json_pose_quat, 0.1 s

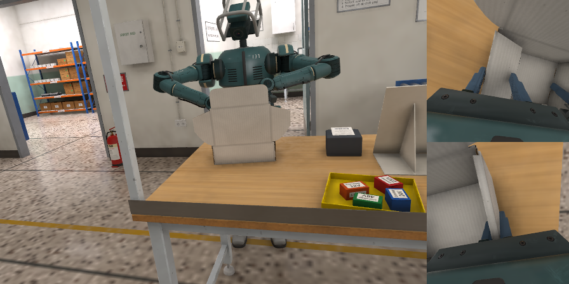R 527 -128 21, 35 0 -94, 2 -100 0, 9. L 525 82 77, 41 -4 -91, 4 -100 6, 53. Base. Camera 1680 51 414, -95 -16 -28, -13 99 -11
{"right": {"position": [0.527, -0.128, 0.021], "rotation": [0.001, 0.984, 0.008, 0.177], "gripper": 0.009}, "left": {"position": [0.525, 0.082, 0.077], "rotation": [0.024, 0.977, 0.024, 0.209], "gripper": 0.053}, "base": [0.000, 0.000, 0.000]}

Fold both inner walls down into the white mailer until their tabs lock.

{"right": {"position": [0.527, -0.128, 0.018], "rotation": [0.003, 0.985, 0.009, 0.174], "gripper": 0.000}, "left": {"position": [0.526, 0.083, 0.077], "rotation": [0.018, 0.978, 0.022, 0.206], "gripper": 0.046}}
